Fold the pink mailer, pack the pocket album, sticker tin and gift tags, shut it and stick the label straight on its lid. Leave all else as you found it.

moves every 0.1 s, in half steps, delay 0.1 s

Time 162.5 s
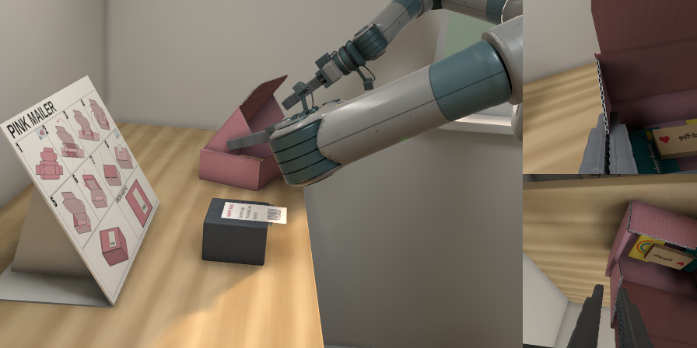C519 R523582634431570519479507402018e621501676 L489599584415539535538501592002e526569478

R511464545506448466500e543396489 L499502497
R502464534505452470540
R488464523507456471540e488428471
R476464511507458474540e472466477
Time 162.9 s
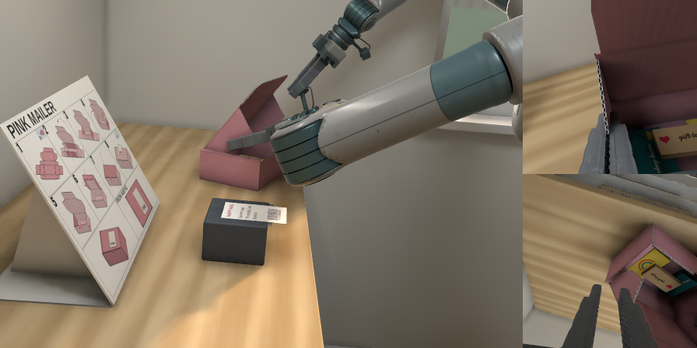C519 R525576642443582502512511401039e631483675 L489599584415539535538501592002e526569478

R468468501507458471516e459504486
R463466495506452468500e443534489
R458462495507446464500e421538478
R454456494509440460500
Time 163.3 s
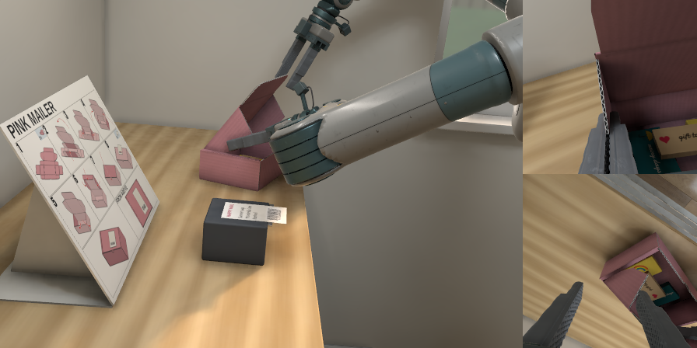C519 R519570644459591493540511409071e625481672 L489599584415539535538501592002e526569478

R450452492510436459500
R447450483510434459500
R445454472509436460500
R447466442507448467500
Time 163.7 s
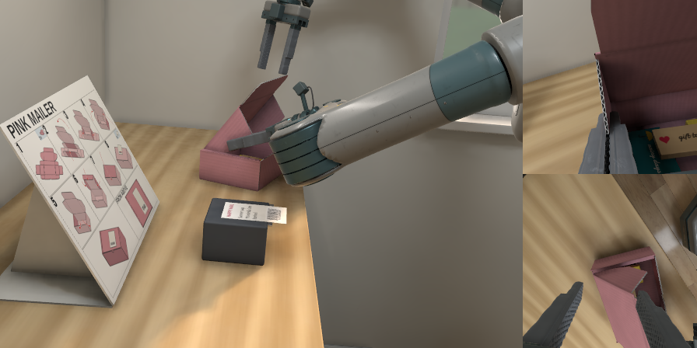C519 R510562642488598487573500432071e606484663 L489599584415539535538501592002e526569478

R451484406506462475500
R456498379505474484500
R457504368505480489500
R458506366505482489500
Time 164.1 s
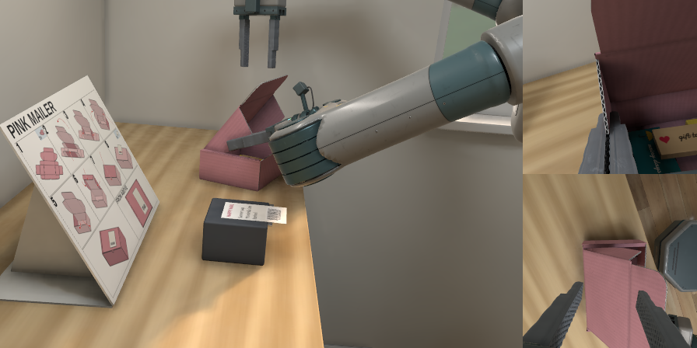C519 R501559626505599489586490450071e584486644 L489599584415539535538501592002e526569478

R456508365505482489500e418524369
R457508363504482491500
R457508363504484491500
R469506392503488492500
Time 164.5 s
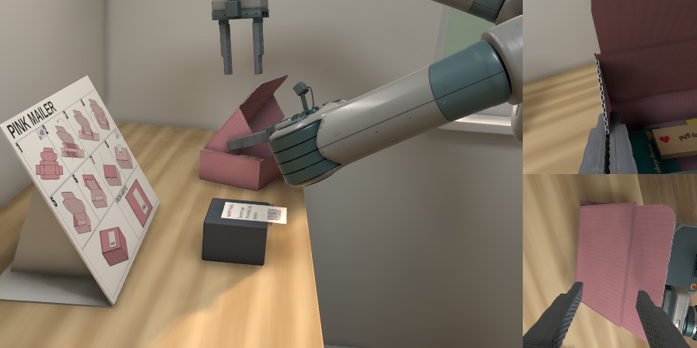C519 R493561603513599492590485460071e570489623 L489599584415539535538501592002e526569478

R483502437
hold
hold
hold
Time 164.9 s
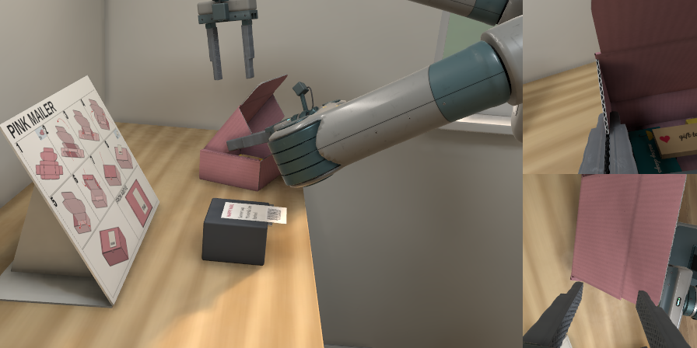C519 R489562591517598494591482463071e563494607 L489599584415539536539501592002e526569478

hold
hold
R515512495
R524524492
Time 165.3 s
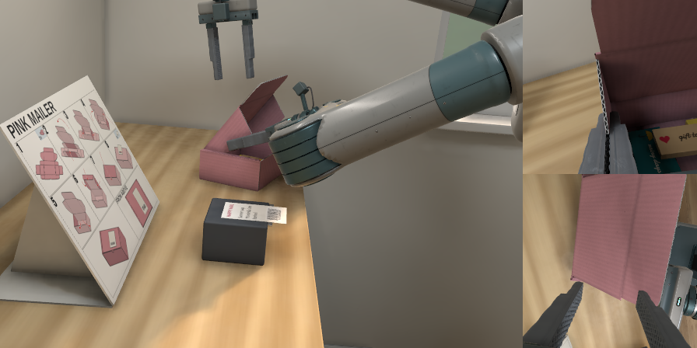C519 R489562592516598494591483463071e563494607 L489599584415539535539501592002e526569478

R533528490
R530522491
R530520491
R528522490
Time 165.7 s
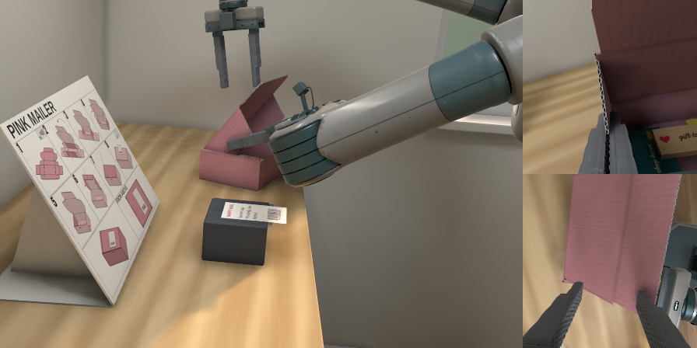C519 R494566590516599494591483463070e566492613 L489599584415539535538501592002e526569478

R528530490
R526538488
R522546492
R513550494
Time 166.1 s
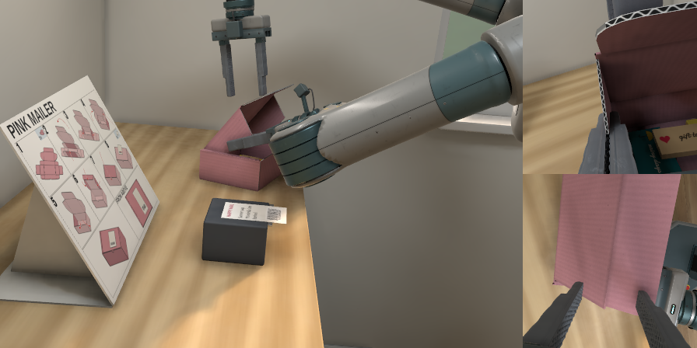C519 R498571589516598494591483463070e568492618 L489600584414537535539501592002e527569478

R504548498
R497548501501498503500
R493542503503498509500e499512502
R492536505507500519485
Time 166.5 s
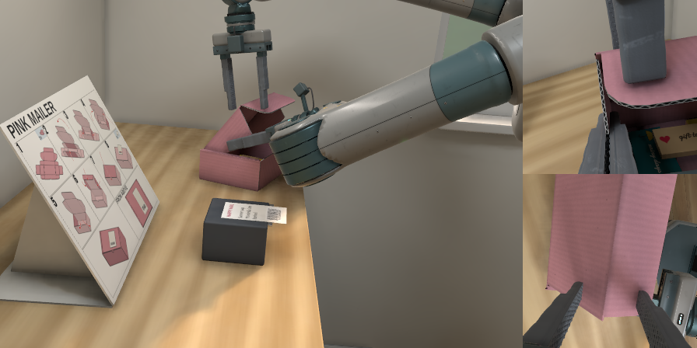C519 R498579588516598493591482463071e567496619 L489600584414538535539501592002e526569478

R491526506512500529500
R490520505516500539477
R488514507518500542500
R492512505516500541490
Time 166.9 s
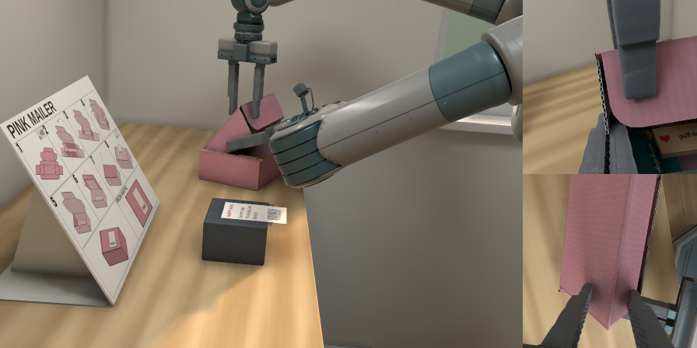C519 R496583589498600501593502463046e570492624 L489600584414538535538501592002e526569478

R493506503510500528489
hold
hold
R500502500500500500500
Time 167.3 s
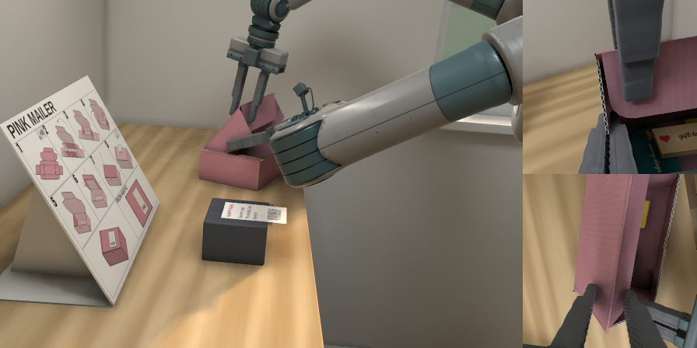C519 R495584590483598507591519463036e574485627 L489600584415538535538501592002e526569478

hold
hold
L500500500499500497514
hold
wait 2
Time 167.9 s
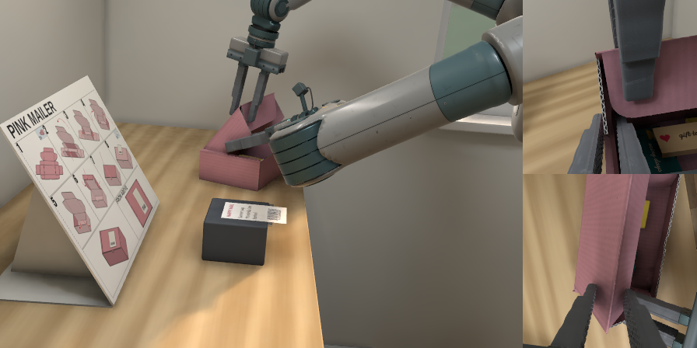C519 R495584590483598507591519463036e574485627 L489600584415539535539501592016e526569478

L516490494
L539480484
L565470473e502504494
L584462466e502504497
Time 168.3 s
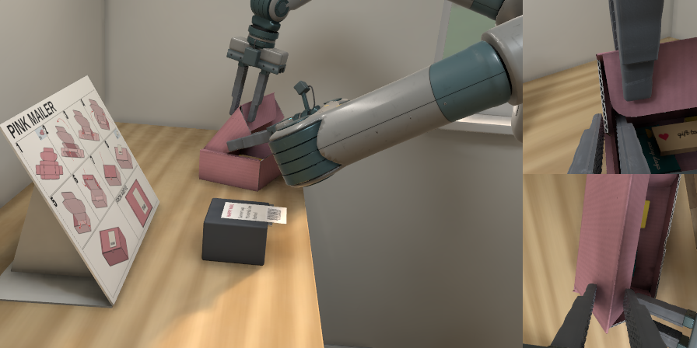C519 R495584590483598507591519463036e574485627 L491599583415540535539501592016e526569477

L571460446496500488500e494490477
L537466417489500465500e480468439
L497470398483502441500e466438409
L470470400481504430500e462420404
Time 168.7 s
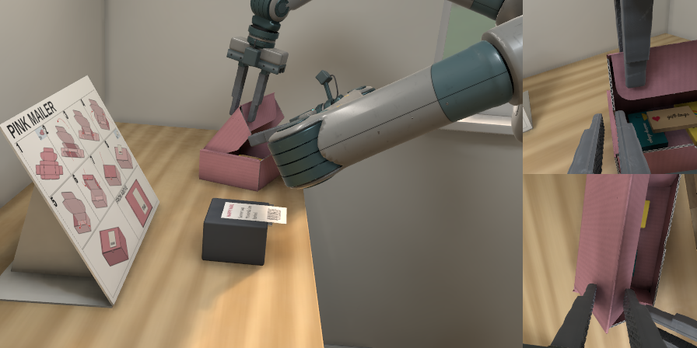C519 R495584590483598507591519463036e574485627 L503593574419547534539500592016e525568473

L456466410479504425500e464410412
L448462414479504425500
R503506499502500504500 L443452416481504426500
R508510498505500510500 L438444412482504431500
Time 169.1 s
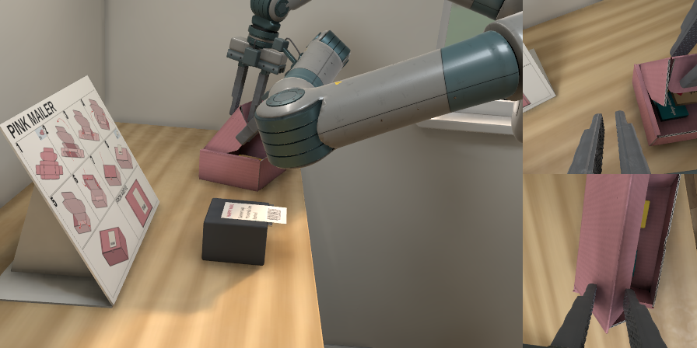C519 R495584590483598507591519463036e574485627 L496588557447580528540495592016e519553457

R514518497509500520500 L437436409485504435500
R518524495510500525500e507498512 L435432408485504438500
R522530495512500529500e507510519 L449442427489504450500
R523534494513500532500e501528520 L470464457493502470500
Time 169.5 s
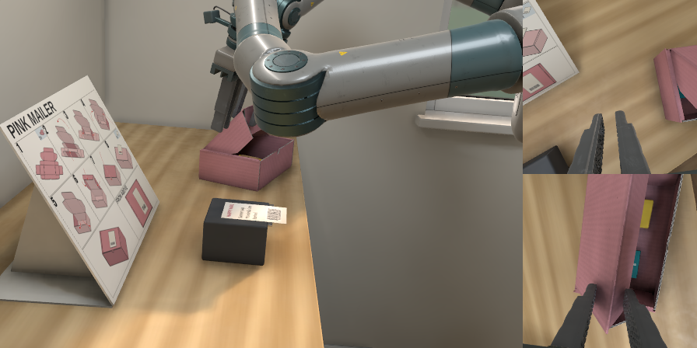C519 R497586589473596511589529464036e575482628 L484578541484597519539488592016e516540450

R520534494513498535500e497534515
R520534494512498534500
R518532495511500531500e490546508
R515532495510500528500e490562515
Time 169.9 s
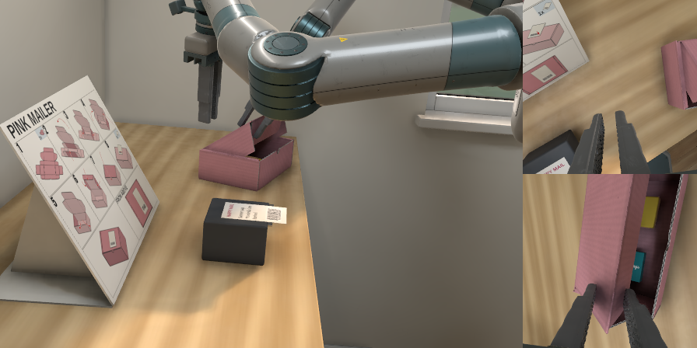C519 R500592588454587519581550468037e576486631 L480573535498599517538485591016e515535451

R512528496509500523500e490566512
R509524497506500516500
R509518497503500509500
R509516497
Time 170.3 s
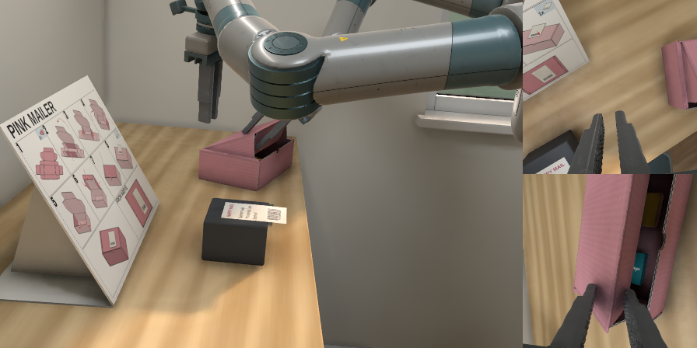C519 R502596587442578523572563471037e574495632 L480573535497599516538486592016e515535451

R508512498
R506508499499500497500
hold
hold
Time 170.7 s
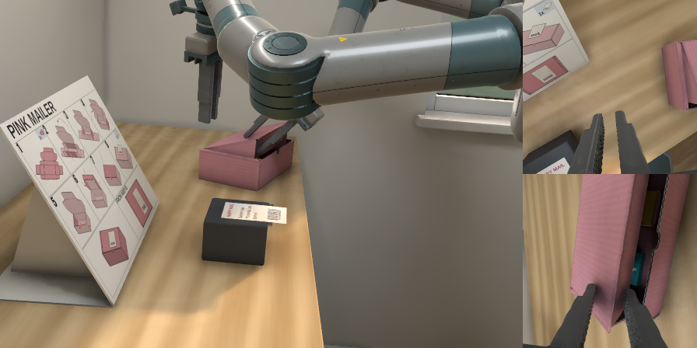C519 R503599586440576524571564472037e574497632 L480574535497599516538486592016e515535451

hold
hold
hold
L502500501
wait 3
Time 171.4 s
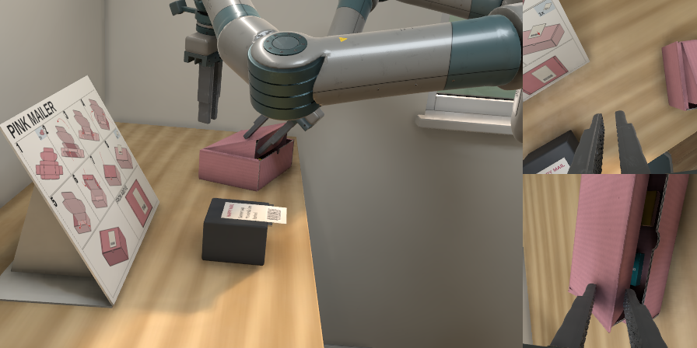C519 R503599586441577524571564471037e574497632 L480574535497599516538486592016e515535451

R507500500493500481500
R513498499484500461519
R516496498480500449500
R518498495479500451511
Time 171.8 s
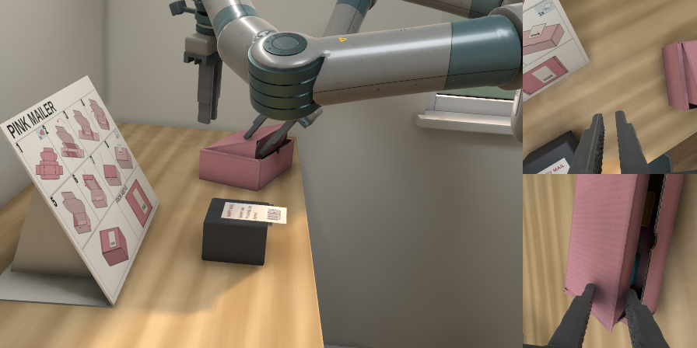C519 R504599586448583521577556469054e574495633 L480574535497599516538486592016e515535451

R519502493479500451500
R517502492480500454505
R516508494481500452500
R513510494481500452500
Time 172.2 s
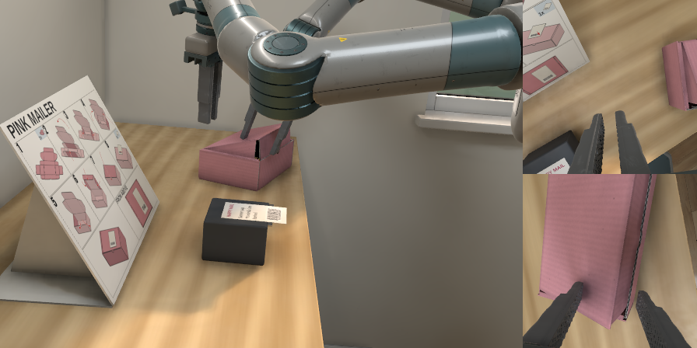C519 R506599585476596510590526464071e575494633 L480574535497599516538486592016e515535451

R509514497481500452500
R507516497482500458500
R506520499485500464500
R506522499488500474500
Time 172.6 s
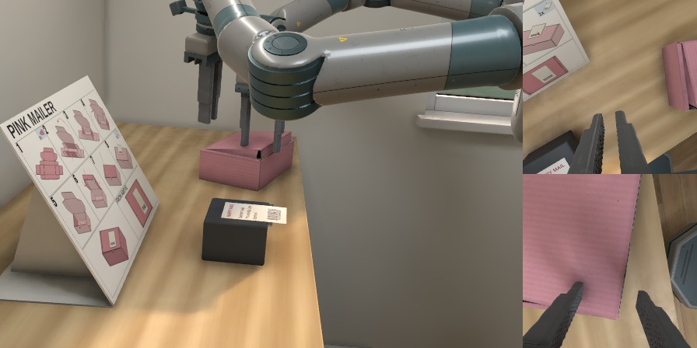C519 R507601585504600499593496463070e571503630 L480574535497599516538486592016e515535451

R504520500494500484500
R504516500
hold
hold
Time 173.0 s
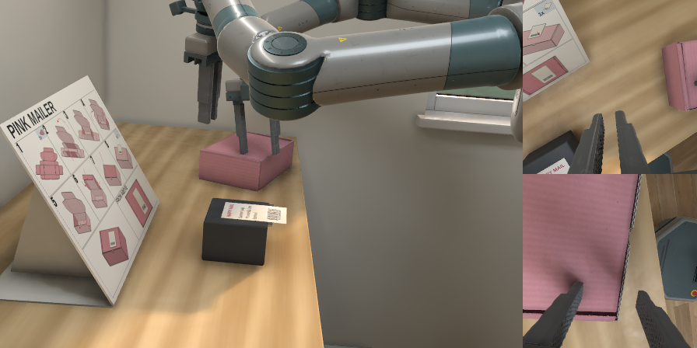C519 R507604584516599493591483463070e569509627 L480574535497599516538486592016e515535451

R506508502
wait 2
L502498501
hold
R504502500 L498502496499500502540
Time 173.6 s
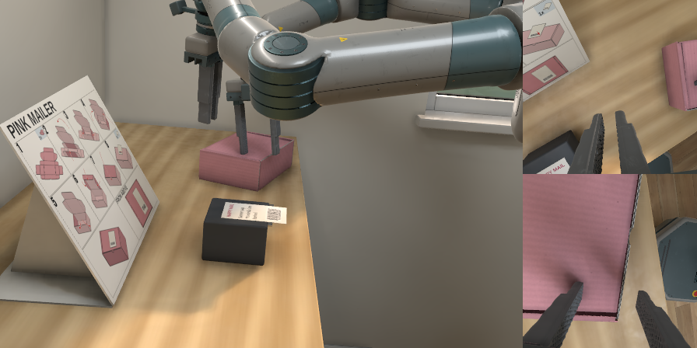C519 R507604584515599493591484463070e569509627 L480574535497599516538486592016e515535451

R504474500 L473526471503500509540
R505444496498496499462 L452550445506502516540
R506434475491484518500e519454529 L456546446506502516511
R511448450483468537500 L477524469503500509500
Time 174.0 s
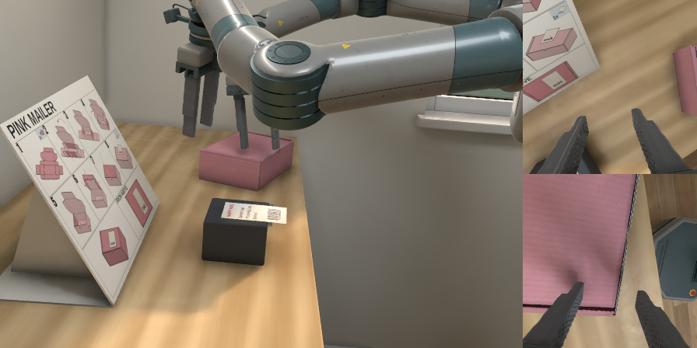C519 R507598584515599493592483465053e569507627 L474580530492598518539486591060e516538446

R514462433475458550500
R515466429472454555500
R513466425469454556500
R513464420470454557500 L502498501
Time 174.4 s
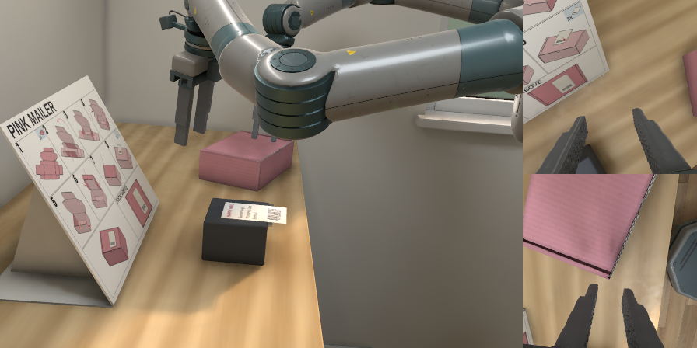C519 R509592573489597480599509489032e577500638 L472581528489598519539486591060e517539442

R515462417470454557500
R518460416470452557500
R520462418469452556500
R521468419469454556500
